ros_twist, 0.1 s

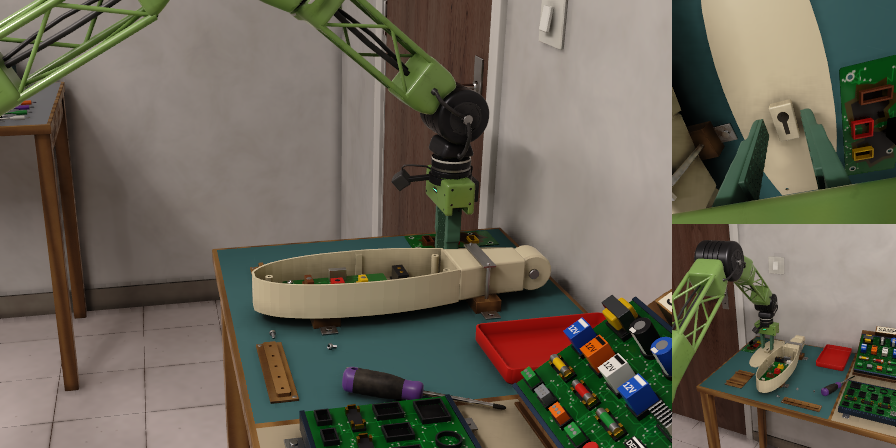R 1033 100 821, 0 0 -100, -1 100 0, 36. Base. Camera 583 -1248 1414, 18 92 -36, 98 -19 0

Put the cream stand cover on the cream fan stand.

twist: {linear: {x: 0.003, y: -0.009, z: -0.060}, angular: {x: -0.02, y: -0.08, z: 0.00}}
gripper: {position: 0.000}
cmd_vel: {linear: {x: 0.000, y: 0.000}, angular: {z: 0.00}}
